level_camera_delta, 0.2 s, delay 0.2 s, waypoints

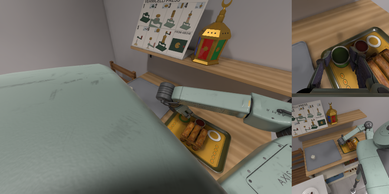R 235 441 364, 63 75 23, 33 1 -94, 51. Base. Head 58 42. Camera 516, 0 67 74, 100 0 0

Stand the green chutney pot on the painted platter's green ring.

R502520496499502500496 B499500500
